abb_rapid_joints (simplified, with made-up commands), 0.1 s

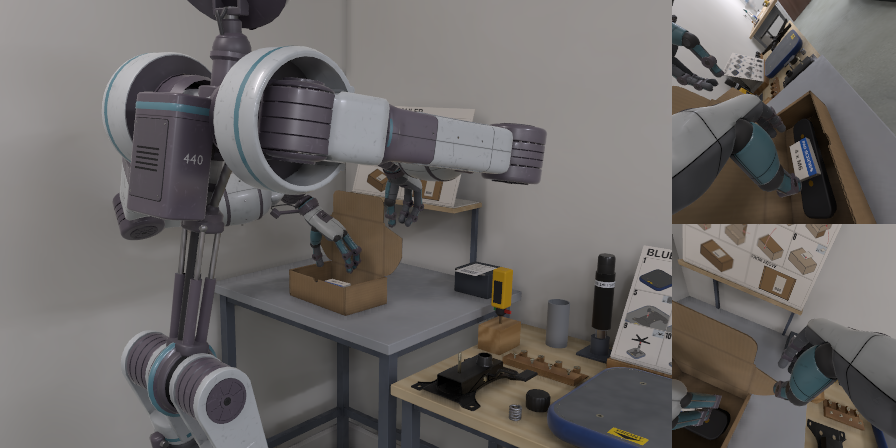R joints 90 18 -91 98 43 -74 92, 711 161 257, 3 21 -98, 100 -4 2, 26, tips 21 35 153, 30 81 155, 6 81 154. L joints 31 51 -23 98 83 -66 -68, 639 338 110, 26 2 -96, -18 98 -3, 87, tips 21 -4 153, 29 -112 155, 5 -112 154. Torso joints 556. Base. Camera -736 -1054 637, 69 69 -21, 71 -70 0
T_ROB_R: MoveAbsJ [90.1,18.4,-90.5,97.7,42.7,-73.7,92.2], v10, fine, tool0;
T_ROB_R: g_MoveTo 25.8;
T_ROB_R: Set_thumb [21.4,35.0,153.0];
T_ROB_R: Set_index [29.7,81.2,154.7];
T_ROB_R: Set_middle [5.7,81.2,154.2];
T_ROB_L: MoveAbsJ [30.9,51.3,-22.9,97.7,82.6,-66.4,-68.2], v10, fine, tool0;
T_ROB_L: g_MoveTo 87.5;
T_ROB_L: Set_thumb [21.1,-4.0,153.3];
T_ROB_L: Set_index [29.5,-112.2,154.7];
T_ROB_L: Set_middle [5.3,-111.6,154.2];
Set_torso [556.4];
Set_base [0.0,0.0,0.0];

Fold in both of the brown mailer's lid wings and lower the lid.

T_ROB_R: MoveAbsJ [90.1,18.3,-90.5,97.8,42.6,-73.8,92.3], v10, fine, tool0;
T_ROB_R: g_MoveTo 26.0;
T_ROB_R: Set_thumb [21.8,34.9,153.2];
T_ROB_R: Set_index [29.6,81.5,154.8];
T_ROB_R: Set_middle [5.7,81.3,154.2];
T_ROB_L: MoveAbsJ [29.3,54.0,-20.0,100.1,83.1,-65.5,-59.3], v200, fine, tool0;
T_ROB_L: g_MoveTo 73.6;
T_ROB_L: Set_thumb [21.1,-12.7,153.3];
T_ROB_L: Set_index [29.5,-103.5,154.7];
T_ROB_L: Set_middle [5.3,-102.9,154.2];
Set_base [0.0,0.1,0.0];
